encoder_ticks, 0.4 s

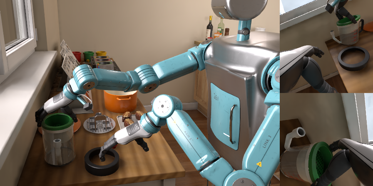R joints 80 -1 -45 50 3 -82 19, 731 -147 869, 2 -46 -89, 100 6 0, 96, tips 15 -17 120, 21 109 122, 4 108 125. L joints 44 19 -41 121 17 -93 65, 512 52 830, 3 -35 -93, -99 -10 1, 96, tips 15 25 116, 21 -118 117, 4 -118 118. Torso joints 202. Base. Camera 626 791 1269, -20 -93 -30, -98 21 2
2958,2040,1540,2615,2081,1114,2265,96,15,-17,120,21,109,122,4,108,125,2547,2265,1578,3427,2243,995,2784,96,15,25,116,21,-118,117,4,-118,118,202,0,0,2048

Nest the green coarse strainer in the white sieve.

2956,2043,1541,2626,2082,1105,2264,96,15,-21,118,21,112,119,4,112,123,2547,2265,1578,3428,2243,994,2784,96,15,14,122,21,-98,126,4,-98,125,202,0,0,2048
